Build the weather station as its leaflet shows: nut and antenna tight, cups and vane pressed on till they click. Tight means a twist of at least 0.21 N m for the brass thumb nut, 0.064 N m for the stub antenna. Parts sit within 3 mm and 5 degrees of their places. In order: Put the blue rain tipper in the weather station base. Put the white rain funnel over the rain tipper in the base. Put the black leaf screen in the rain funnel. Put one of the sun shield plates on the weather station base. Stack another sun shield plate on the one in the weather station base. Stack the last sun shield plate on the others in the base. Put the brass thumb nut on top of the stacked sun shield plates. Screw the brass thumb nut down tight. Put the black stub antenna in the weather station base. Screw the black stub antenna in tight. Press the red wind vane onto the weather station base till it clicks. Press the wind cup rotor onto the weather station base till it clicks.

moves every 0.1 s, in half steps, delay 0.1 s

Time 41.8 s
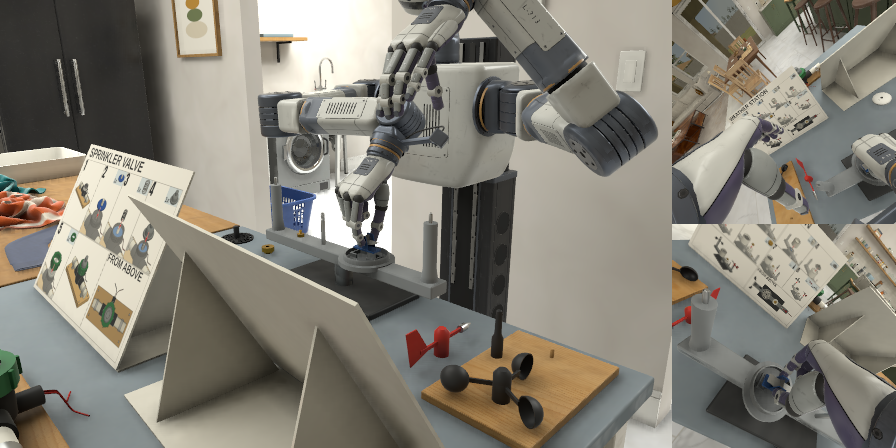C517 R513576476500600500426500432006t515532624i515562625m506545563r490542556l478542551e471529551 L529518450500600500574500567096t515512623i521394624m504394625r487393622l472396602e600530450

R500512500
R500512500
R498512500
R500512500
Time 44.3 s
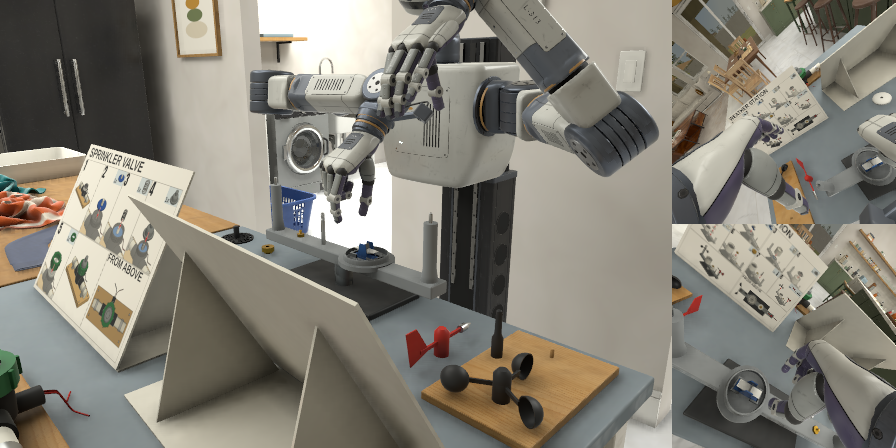C517 R501563481498600499426498433041t515509625i515586626m506543574r490541563l478540558e462515559 L529518450500600500574500567096t515512623i521394624m504394625r487393622l472396602e600530450

R394478554i500519498r500500502
R394486556t500489498r500500502
R390490556
R390494556r500500501
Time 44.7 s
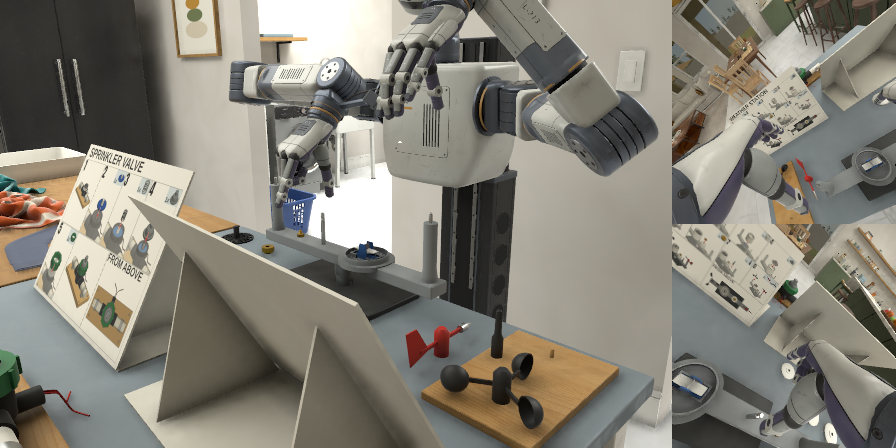C517 R480560492499600499426498433071t515489623i515606624m506544574r490541565l478540559e449514576 L529518450500600500574500567096t515512623i521394624m504394625r487393622l472396602e600530450

R390494556t500499500e452518594
R392494556e458524594
R394494554
R394494554
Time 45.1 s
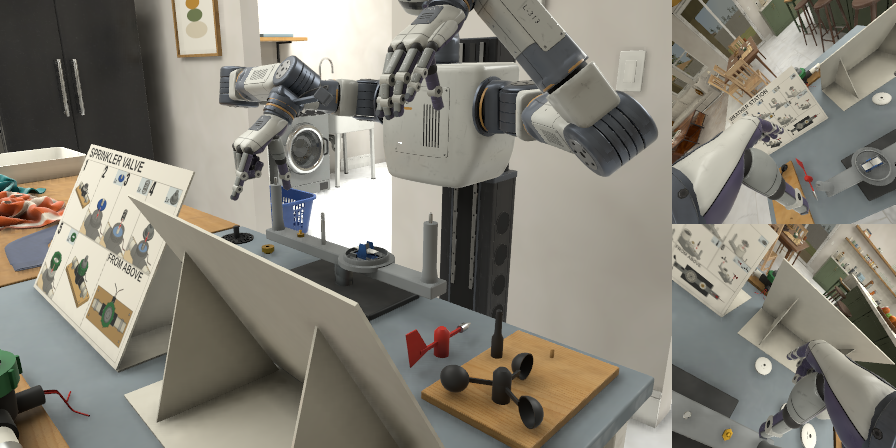C517 R459559503499600499426498433072t515488623i515605624m506544574r490541566l478540559e441517595 L529518450500600500574500567096t515512623i521394624m504394625r487393622l472396602e600530450

R392494556
R390496556
R392500556502500498500
R392504556
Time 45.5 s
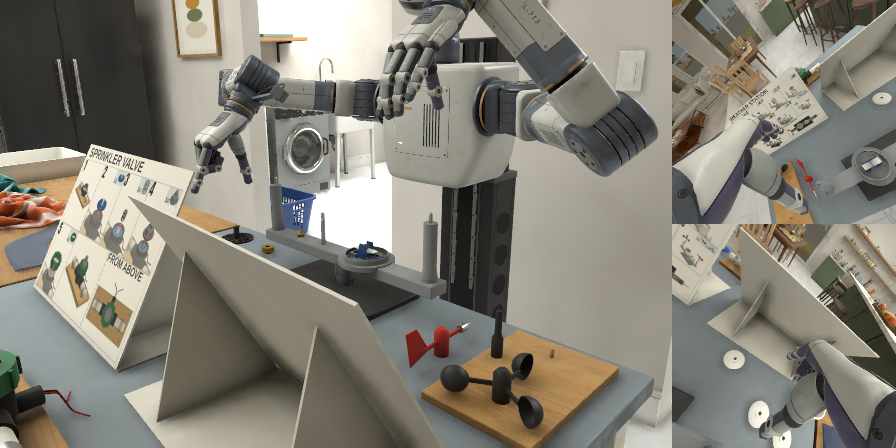C517 R439558513499600499426499433072t515487623i515605624m506544574r490541566l478540559e437519611 L529518451500600500574500567096t515512623i521394624m504394625r487393622l472396602e600530450

R392508556
R392514556
R394522554
R398536552
